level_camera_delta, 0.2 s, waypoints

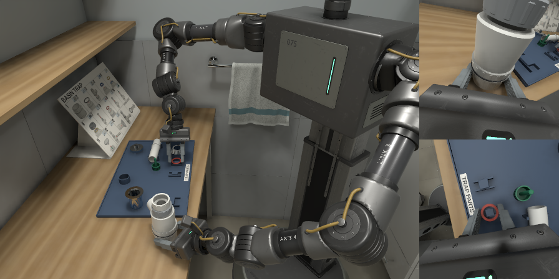R -141 692 939, 0 94 -35, -100 0 1, 38. L -138 711 598, -79 36 49, 53 -1 85, 65. Base. Camera 729, -1 54 84, 100 2 0

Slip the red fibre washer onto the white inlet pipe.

R499467480501495500496 L500500500500500500490 B500500500
